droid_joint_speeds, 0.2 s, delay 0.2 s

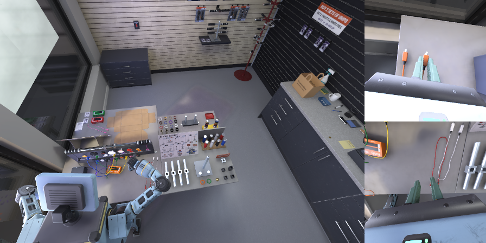R joints 138 66 -119 122 -84 79 -138, 411 -314 248, 7 2 -100, 20 -98 -1, 26. L joints 103 43 -133 133 -127 99 3, 282 333 50, 8 61 -79, 99 -14 -1, 12. Torso joints 466. Base. Camera -70 -601 1642, 56 -11 -82, -15 -99 3

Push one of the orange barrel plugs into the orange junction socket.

[0.00, 0.00, 0.00, 0.01, 0.00, 0.00, 0.00, 0.77, 0.20, -0.50, 0.45, 0.06, 0.46, 0.23, -0.17, 1.00, 0.000, 0.000, 0.000, 0.00]
